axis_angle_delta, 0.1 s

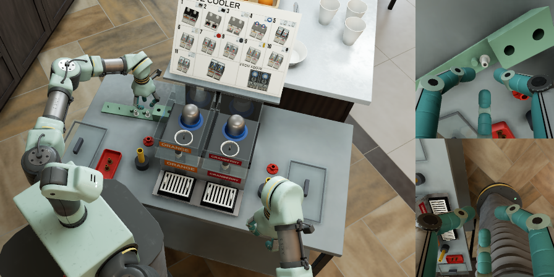R 393 -327 406, 0 -1 -100, -100 0 0, 31, tips 0 -23 147, 20 12 147, -21 12 147. L 545 446 94, 1 -1 -100, 61 -79 2, 29, tips 0 22 146, 20 -11 147, -19 -11 146. Base. Camera -34 -498 1512, 39 38 -84, 74 -67 4

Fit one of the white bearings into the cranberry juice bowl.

right position: 0.0 0.0 0.0; gripper: 3.1; index: 0.0 -0.1 0.0; middle: 0.1 0.0 0.0
left position: 0.3 -0.5 0.0; rotation: 0.82 0.52 -0.23 1.0; gripper: 2.9; thumb: 0.0 0.1 -0.1; index: 0.1 0.0 0.0; middle: -0.1 0.0 0.0
